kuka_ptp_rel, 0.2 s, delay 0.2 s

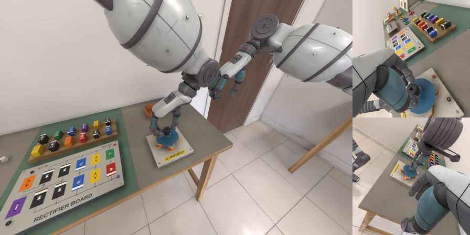R joints 116 75 -63 102 124 -90 -59, 618 -393 182, 0 0 -100, -2 100 0, 60, tips 21 18 153, 30 98 155, 5 99 154. L joints 167 -8 -127 99 129 -88 173, 591 -113 98, 1 0 -100, 8 -100 0, 34, tips 22 -30 153, 30 -85 155, 6 -85 154. Torso joints 291. Base. Head -20 39. Camera 254 -31 432, 73 -27 -63, -35 -94 0

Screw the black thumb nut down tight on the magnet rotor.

R: PTP_REL {A1 -0.01, A2 -0.09, A3 -0.03, A4 -0.08, A5 -0.04, A6 -0.02, A7 0.00}
R: GRIP(60.1)
L: PTP_REL {A1 -0.13, A2 0.02, A3 -0.05, A4 -0.09, A5 -0.09, A6 -0.01, A7 -0.06}
L: GRIP(34.6)
